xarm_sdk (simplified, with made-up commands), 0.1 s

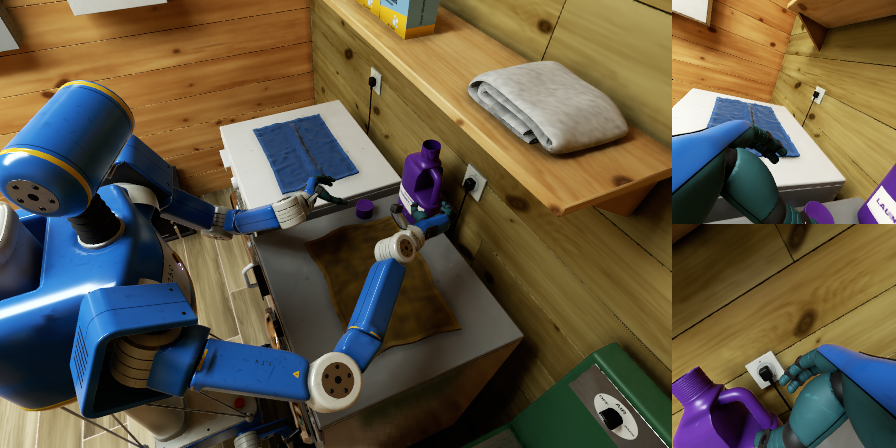R 784 -28 201, 43 86 -29, 90 -45 0, 60, tips 15 9 124, 21 84 125, 4 84 125. L 602 185 137, 87 1 -50, 1 -100 0, 82, tips 15 2 124, 21 -95 126, 4 -95 125. Base. Camera 280 -596 942, 25 61 -75, 92 -38 -1
right.set_servo_cartesian([784.1, -27.9, 200.9, 179.2, -73.1, 64.4])
right.set_gripper_position(533)
right.move_thumb(15.4, 9.2, 124.0)
right.move_index(20.9, 84.3, 125.0)
right.move_middle(4.0, 84.5, 125.4)
left.set_servo_cartesian([601.5, 184.7, 137.3, -179.8, -59.9, 0.1])
left.set_gripper_position(723)
left.move_thumb(15.2, 1.7, 124.3)
left.move_index(21.5, -95.0, 125.8)
left.move_middle(3.8, -95.1, 125.4)
base.move(0.0, 0.0, 0.0)

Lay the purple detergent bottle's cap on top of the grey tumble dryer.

right.set_servo_cartesian([784.0, -27.9, 200.9, 179.1, -73.1, 64.4])
right.set_gripper_position(534)
right.move_thumb(15.6, 8.9, 124.0)
right.move_index(20.8, 84.5, 125.0)
left.set_servo_cartesian([601.6, 184.6, 137.2, -179.8, -59.9, 0.1])
left.set_gripper_position(725)
left.move_thumb(15.2, 1.3, 124.4)
left.move_index(21.5, -94.9, 125.8)
left.move_middle(3.9, -95.2, 125.4)
base.move(0.0, 0.1, 0.0)
